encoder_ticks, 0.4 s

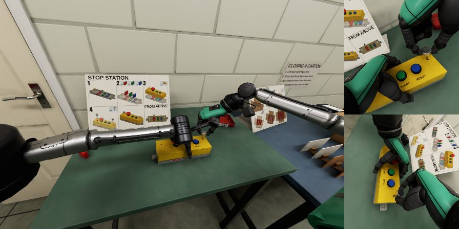R joints 84 88 -71 111 113 -64 -38, 450 -315 978, 1 0 -100, 54 84 1, 7, tips 16 32 124, 16 62 125, 6 45 63, -10 43 55, -22 42 50. L joints 97 -2 -95 90 51 -70 98, 448 -231 925, -4 -27 -96, -99 14 1, 84, tips 15 3 124, 21 -95 126, 4 -96 125, -13 -97 122, -28 -97 106. Torso joints 227. Base. Camera 151 -34 1300, 78 -33 -53, -36 -93 5
3007,3047,1241,3308,3337,1317,1611,7,16,32,124,16,62,125,6,45,63,-10,43,55,-22,42,50,3153,2022,971,3077,2630,1248,3167,84,15,3,124,21,-95,126,4,-96,125,-13,-97,122,-28,-97,106,227,0,0,2048

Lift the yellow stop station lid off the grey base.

3007,3046,1241,3309,3337,1317,1611,0,18,55,115,19,39,116,6,45,63,-10,44,55,-21,42,51,3153,2023,971,3078,2630,1249,3167,68,15,-6,124,21,-86,125,4,-91,125,-13,-92,122,-28,-94,108,227,0,0,2048
